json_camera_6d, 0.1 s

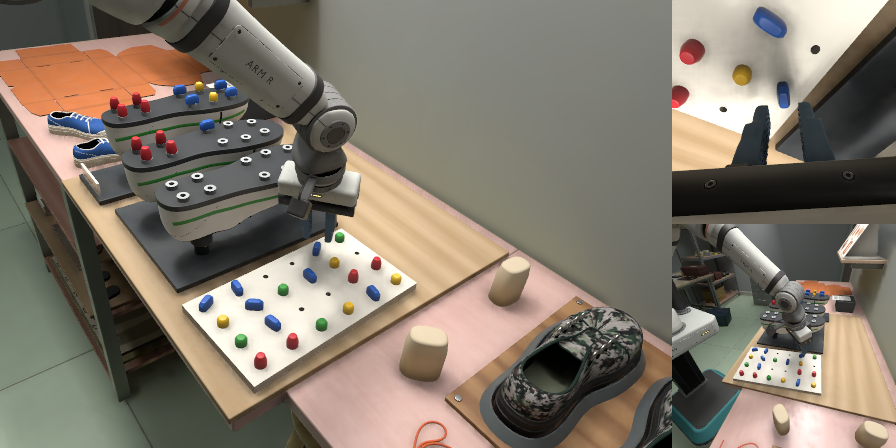R -28 12 811, -5 65 76, -98 -18 10, 24. Camera 558, 9 -80 -59
{"arm": {"position": [-0.028, 0.012, 0.811], "rotation": [-0.203, 0.738, -0.643, -0.978, -0.184, 0.098], "gripper": 0.024}}

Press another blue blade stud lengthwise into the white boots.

{"arm": {"position": [-0.028, 0.016, 0.814], "rotation": [-0.199, 0.739, -0.644, -0.979, -0.182, 0.095], "gripper": 0.024}}
